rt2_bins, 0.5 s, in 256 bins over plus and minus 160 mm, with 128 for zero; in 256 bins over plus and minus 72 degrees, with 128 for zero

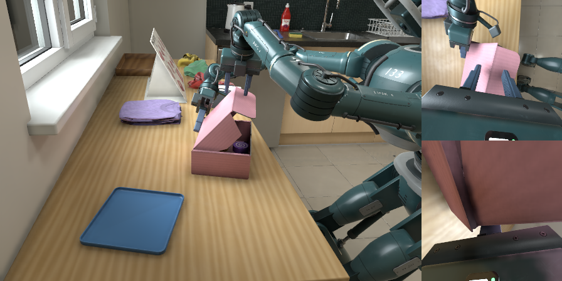R 628 -69 58, 18 70 -69, -16 71 68, 0. L 510 -45 202, 7 -32 -94, -100 1 -7, 46. Base. Camera 521 907 488, 6 -90 -43, -100 -8 4

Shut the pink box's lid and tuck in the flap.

0 128 128 128 128 128 128 254 108 129 100 128 102 128 148 128 128 128
